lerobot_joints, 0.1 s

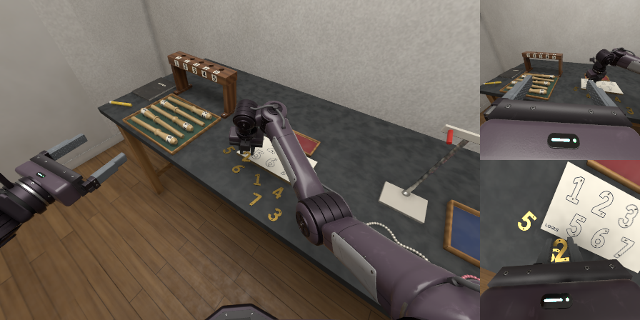R joints 49 -6 -12 56 -63 -92 -93, 655 -66 59, 25 -6 -97, -20 -98 1, 29. L joints -9 15 48 135 -72 -3 -132, 466 284 283, 87 -48 -7, -49 -87 -8, 110. Torso joints 689. Camera 134 -4 598, 66 -5 -75, -7 -100 0
{"right_j1.pos": 48.8, "right_j2.pos": -5.9, "right_j3.pos": -11.6, "right_j4.pos": 55.7, "right_j5.pos": -62.9, "right_j6.pos": -91.9, "right_j7.pos": -92.9, "right_grip.pos": 26, "left_j1.pos": -8.7, "left_j2.pos": 14.9, "left_j3.pos": 47.8, "left_j4.pos": 135.3, "left_j5.pos": -71.9, "left_j6.pos": -2.8, "left_j7.pos": -132.2, "left_grip.pos": 100, "t1.pos": 688.9}

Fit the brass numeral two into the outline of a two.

{"right_j1.pos": 48.8, "right_j2.pos": -4.1, "right_j3.pos": -11.5, "right_j4.pos": 56.0, "right_j5.pos": -59.6, "right_j6.pos": -92.9, "right_j7.pos": -89.2, "right_grip.pos": 23, "left_j1.pos": -8.7, "left_j2.pos": 14.8, "left_j3.pos": 47.8, "left_j4.pos": 135.3, "left_j5.pos": -71.9, "left_j6.pos": -2.7, "left_j7.pos": -132.2, "left_grip.pos": 100, "t1.pos": 688.9}
